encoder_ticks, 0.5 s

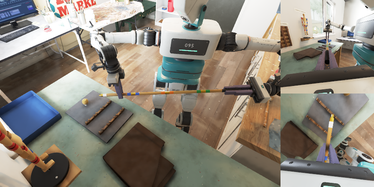R joints 105 71 -90 105 103 -97 120, 423 -346 995, 4 12 -99, -99 -9 -5, 14. L joints -32 91 18 113 -3 60 -93, 372 195 1057, 9 -99 -10, -98 -11 16, 14. Torso joints 326. Base. Camera 971 -147 1612, -68 -11 -73, -15 99 -1
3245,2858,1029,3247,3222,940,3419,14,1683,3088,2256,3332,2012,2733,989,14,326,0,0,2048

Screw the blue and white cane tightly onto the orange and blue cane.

3236,2788,1019,3149,3261,865,3401,8,1639,3098,2294,3326,2023,2744,268,0,326,0,0,2048
